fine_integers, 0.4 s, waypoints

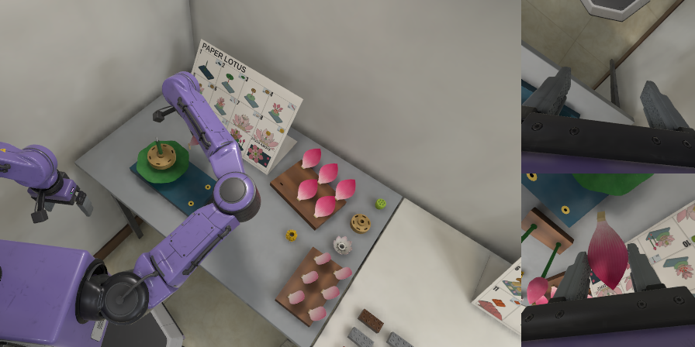R 584 -279 197, 10 -15 -98, 85 53 1, 51. L 300 20 179, 0 0 -100, 0 100 0, 94. Base. Camera -79 -472 1085, 53 0 -85, 11 -99 7
58438,-27930,19726,14469,26032,-1172,5065,29990,2030,17923,4,31410,7,9400,0,0,0

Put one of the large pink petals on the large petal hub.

58481,-22034,17499,15145,25629,-1062,5000,29996,2018,17924,7,31408,-4,9400,-2,0,-2
